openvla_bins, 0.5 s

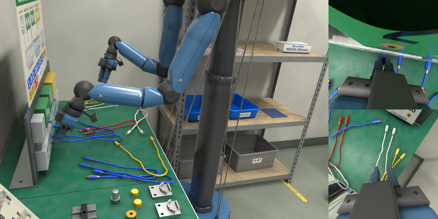R -346 -162 1508, -31 95 -2, -85 -27 46, 24. L -412 115 1036, -53 83 20, -29 -39 87, 11. Base. Camera 613, 7 -92 -39

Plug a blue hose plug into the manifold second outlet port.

128 128 128 128 128 128 65 123 128 126 127 127 130 0 128 128 128
